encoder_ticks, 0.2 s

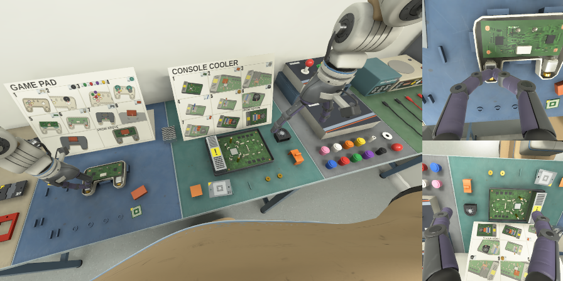R joints -37 136 40 129 -61 22 75, 307 -326 269, 0 0 -100, 0 100 0, 126, tips 0 -74 146, 0 74 147. L joints 88 45 -124 88 -52 1 -136, 384 365 40, 1 -4 -100, 0 -100 4, 0, tips 0 6 147, 0 -6 145. Torso joints 634. Base. Camera 84 -19 630, 53 -14 -84, -25 -97 0
1626,3595,2499,3520,1355,2295,2898,126,0,-74,146,0,74,147,3052,2560,632,3052,1456,2061,498,0,0,6,147,0,-6,145,634,0,0,2048

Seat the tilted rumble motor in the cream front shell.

1626,3596,2500,3519,1355,2295,2898,126,0,-74,146,0,74,147,3048,2559,631,3049,1458,2060,496,0,0,-7,141,0,9,139,633,0,0,2048
